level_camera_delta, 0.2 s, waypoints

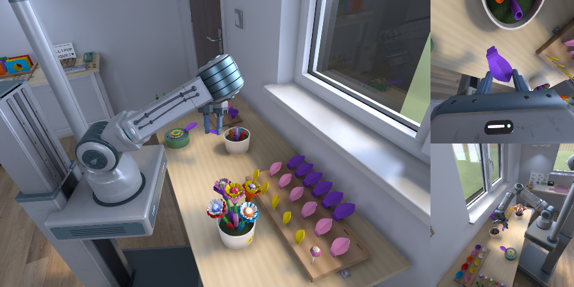R -59 577 874, -7 92 -39, 87 -13 -47, 44. Base. Camera 704, -5 59 81, 100 9 0

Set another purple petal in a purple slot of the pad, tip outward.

R462501542500449501499 B500500500
